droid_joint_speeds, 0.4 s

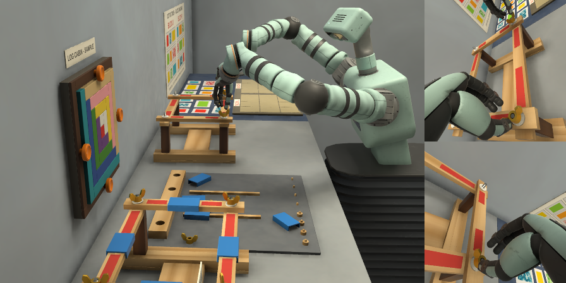R joints 136 58 -101 97 116 -100 124, 603 -146 201, 0 0 -100, 88 -47 0, 21, tips 13 23 104, 18 56 105, 3 56 105. L joints 107 70 -65 92 130 -79 16, 595 151 202, 0 0 -100, -58 81 0, 21, tips 13 -23 104, 17 -57 106, 4 -56 105. Torso joints 132. Base. Camera 513 1709 625, 7 -94 -33, -100 -8 0

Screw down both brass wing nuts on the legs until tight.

[-0.60, 0.46, 0.71, 0.14, -0.21, 0.87, -2.25, 0.74, 0.000, 0.000, 0.000, 0.000, 0.000, 0.000, 0.000, 0.000, 0.000, 0.59, -0.02, -0.67, 0.48, -0.89, -0.35, 2.78, 0.74, 0.000, 0.000, 0.000, 0.000, 0.000, 0.000, 0.000, 0.000, 0.000, 0.000, 0.000, 0.000, 0.000]
